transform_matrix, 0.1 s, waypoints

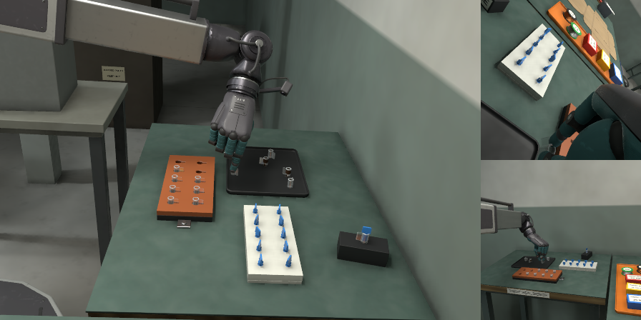R 685 -190 60, -16 5 -99, -37 -93 1, 0, tips 22 35 123, 21 58 122, 6 29 74, -8 26 66, -19 29 67. Base. Camera 449 -970 495, 27 84 -46, 96 -28 7
matrix: 0.917 -0.367 -0.155 0.685 -0.363 -0.930 0.054 -0.190 -0.164 0.007 -0.986 0.060; gripper: 0.000; thumb: 0.022 0.035 0.123; index: 0.021 0.058 0.122; middle: 0.006 0.029 0.074; ring: -0.008 0.026 0.066; little: -0.019 0.029 0.067
base: 0.000 0.000 0.000

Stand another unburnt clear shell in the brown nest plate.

matrix: 0.988 -0.100 -0.114 0.671 -0.106 -0.993 -0.048 -0.176 -0.108 0.059 -0.992 0.063; gripper: 0.001; thumb: 0.022 0.042 0.121; index: 0.021 0.054 0.121; ring: -0.009 0.026 0.069; little: -0.016 0.029 0.065
